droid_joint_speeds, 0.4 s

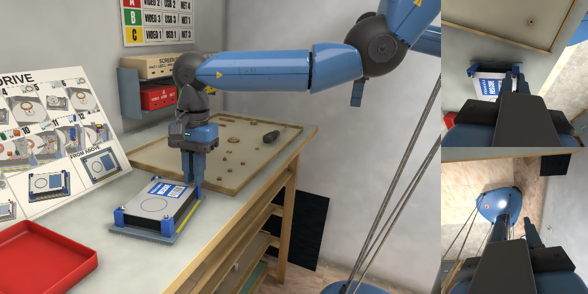R joints 3 -35 138 0 -102 -1, 218 -223 154, 0 0 -100, -4 -100 0, 40. L joints 8 21 66 0 -87 -103, 552 285 58, 0 0 -100, -100 9 0, 14. Torso joints 845. Base. Camera 300 830 360, 31 -88 -36, -94 -34 2

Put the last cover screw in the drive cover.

[0.00, 0.00, 0.00, 0.00, 0.00, 0.00, 0.57, 0.00, 0.01, -0.02, 0.00, 0.01, 0.00, 0.86, 0.000, 0.000, 0.000, 0.000]
